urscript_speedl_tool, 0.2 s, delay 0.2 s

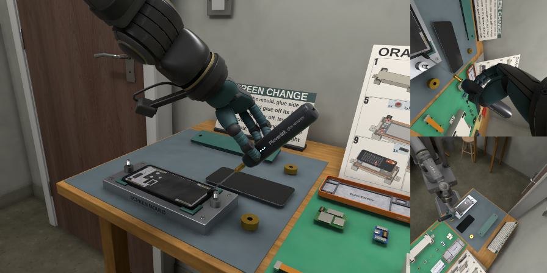R 81 158 385, 50 79 -34, 56 0 83, 21, tips 12 22 104, 20 55 105, 6 55 105. Base. Camera 286, 1 34 94, 100 -2 0

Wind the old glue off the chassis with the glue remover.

speedl(in_tool([0.002, 0.007, 0.001, 0.00, 0.00, 0.00]), a=5)
rq_move(236)
set_thumb([0.000, 0.000, 0.000])
set_index([0.000, 0.000, 0.000])
set_middle([-0.006, 0.002, -0.001])
set_base([0.000, 0.000, 0.00])
